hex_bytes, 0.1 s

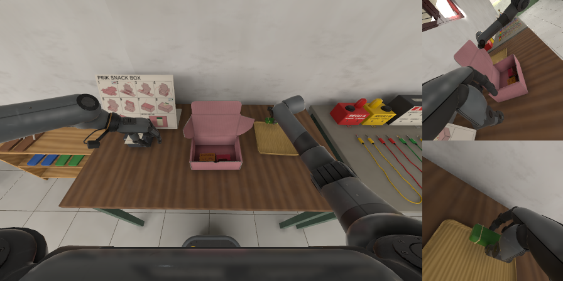R 369 585 611, 0 100 0, 27 0 96, 11, tips 17 36 123, 27 84 125, 6 44 65, -13 41 58. L -233 451 352, 20 98 7, -92 21 -33, 19, tips 17 -22 124, 26 -71 125, 6 -44 75, -13 -40 67. Base. Head 0 52. Camera 1426, 0 78 62, 100 0 0

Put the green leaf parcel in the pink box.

81D7BD7F5800800800FFF800800800800800800800800800800800800800800800800800800CE3800800800800800800800800800800800800800800800800800
